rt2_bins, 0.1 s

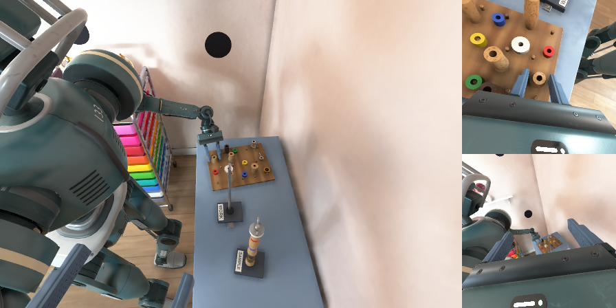R 318 -230 1358, 13 99 -7, 99 -13 0, 110. L 279 400 749, 26 -64 -72, -92 -38 1, 40. Camera 427 -281 1626, -7 63 -77, 99 11 0

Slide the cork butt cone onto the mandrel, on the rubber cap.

0 128 128 128 128 128 128 0 128 128 128 128 128 126 255
